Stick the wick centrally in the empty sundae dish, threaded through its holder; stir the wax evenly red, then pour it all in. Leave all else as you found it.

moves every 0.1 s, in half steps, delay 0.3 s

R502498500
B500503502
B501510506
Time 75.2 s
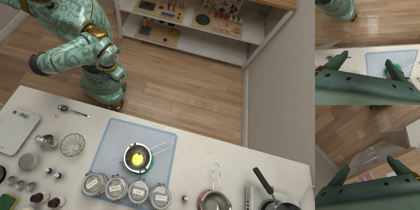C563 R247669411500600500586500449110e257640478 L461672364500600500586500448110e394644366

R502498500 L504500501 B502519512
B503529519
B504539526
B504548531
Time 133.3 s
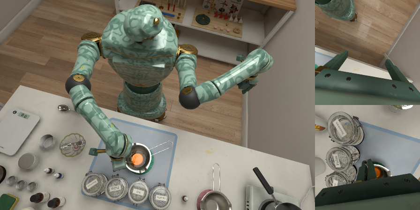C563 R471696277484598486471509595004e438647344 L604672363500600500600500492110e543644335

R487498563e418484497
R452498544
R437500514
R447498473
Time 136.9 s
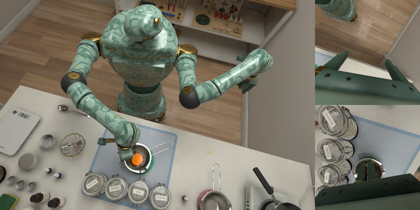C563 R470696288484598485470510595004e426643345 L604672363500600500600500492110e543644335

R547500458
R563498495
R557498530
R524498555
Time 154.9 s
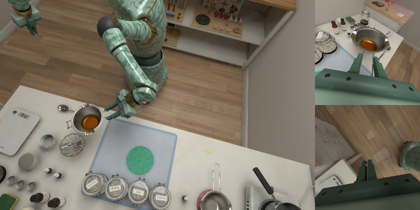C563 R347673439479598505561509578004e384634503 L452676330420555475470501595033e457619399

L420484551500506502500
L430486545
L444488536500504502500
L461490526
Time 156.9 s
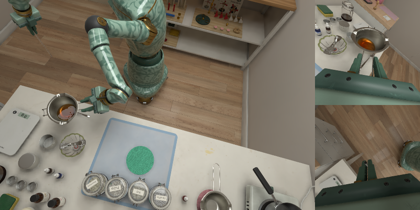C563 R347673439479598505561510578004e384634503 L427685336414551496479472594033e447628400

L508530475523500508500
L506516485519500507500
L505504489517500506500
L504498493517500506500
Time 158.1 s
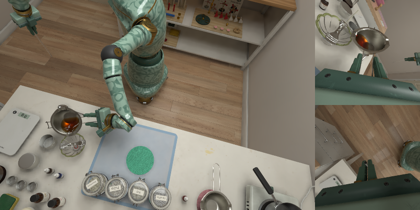C563 R347673439479598505561510578004e384634503 L429693326409536518487431571033e462644381

L503494495519498507500
L501494494519498507500
L501494494518500504500
L502494492518500504500
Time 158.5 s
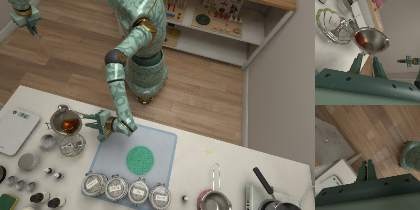C563 R347673439479598505561510578004e384634503 L430692325407531522489422562033e465647378

L504492493519500505500
L504492493519500507500
L504492491521500507500
L502494490521500505500
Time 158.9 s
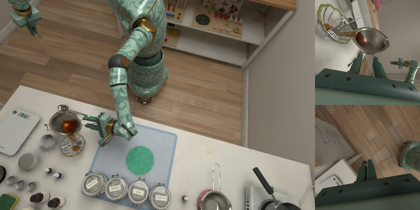C563 R347673439479598505561510578004e384634503 L430691323407525526491414550033e469651375

L502494490521500505500
L502492490521498505500
L505492489523498506500
L505494489523500506500
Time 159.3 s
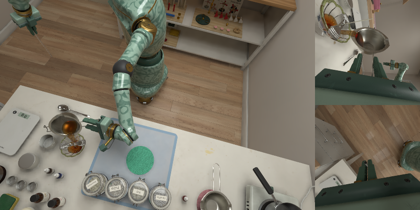C563 R347673439479598505561510578004e384634503 L431690321406518530494407537033e473658373

L505496489523500508500
L503498488521500507500
L502496490521500505500
L504496493518500504500
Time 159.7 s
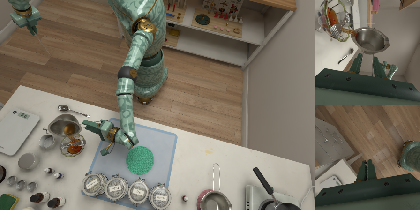C563 R347673439479598505561510578004e384634503 L431690318406509532498402521033e478666371

L503496495511498505500e538538497
L503498497505498503500
L502498500
hold
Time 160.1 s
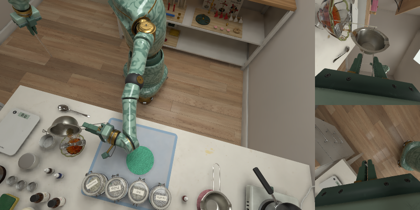C563 R347673439479598505561510578004e384634503 L432689316405502532501400508033e486675370

hold
hold
L501498502500500500500
hold
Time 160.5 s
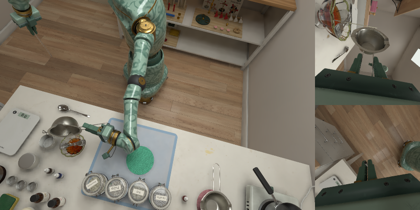C563 R347673439479598505561509578004e384634503 L432689316405502532501400508033e487676370

hold
hold
hold
hold
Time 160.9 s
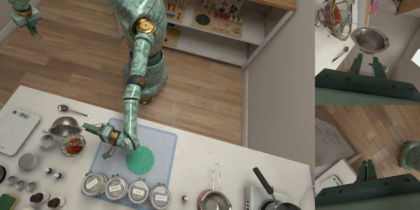C563 R347673439479598505561509578004e384634503 L432689316405502532500400508033e487676370

hold
hold
hold
hold
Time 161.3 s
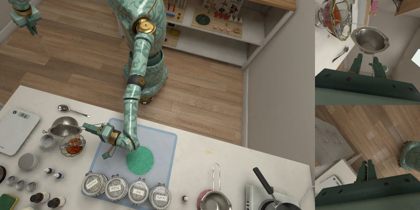C563 R347673439479598505561509578004e384634503 L432689316405502532500400508033e487676370

hold
hold
hold
hold
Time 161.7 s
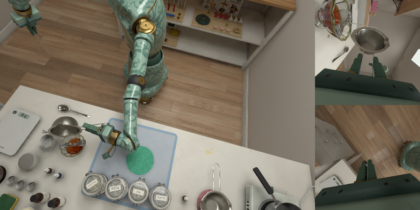C563 R347673439479598505561509578004e384634503 L432689316405502532500400508033e487676370

L499500506494502499500e481486502
L498498510486500499500
L497494514476500496500
L497492520466500494500
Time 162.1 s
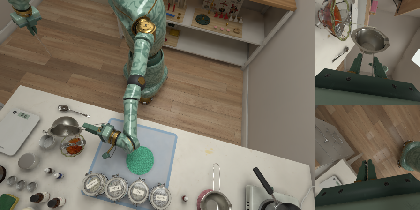C563 R347673439479598505561509578004e384634503 L432690316405503532500400509033e486675370

L498494524461500493500e448420518
L496494526461500493500e458420521
L496496526461502493500
L496498526461502493500
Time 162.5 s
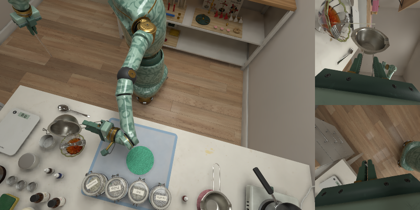C563 R347673439479598505561509578004e384634503 L431689320405514529495405530033e473661373

L496500524461502493500
L496500524461502493500
L496500524461500493500
L496498524461500493500
